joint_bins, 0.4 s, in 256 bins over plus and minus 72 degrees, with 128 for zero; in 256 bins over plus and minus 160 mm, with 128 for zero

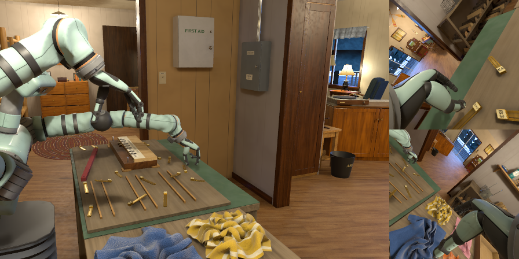R joints 66 136 -15 99 160 -102 45, 379 -413 365, 0 0 -100, 100 0 0, 81, tips 13 -10 103, 18 89 104, 3 90 105. L joints 113 25 -97 30 121 -57 29, 777 61 51, 0 0 -100, -96 29 0, 14, tips 13 -20 105, 13 -58 106, 6 -36 62. Torso joints 132. Base. Camera 256 -1131 506, 40 89 -23, 91 -41 1

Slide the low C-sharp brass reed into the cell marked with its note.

128 128 128 128 128 128 128 255 128 128 128 128 128 128 128 128 128 131 136 122 149 121 134 142 25 128 123 127 128 133 127 128 128 127 128 128 128 128
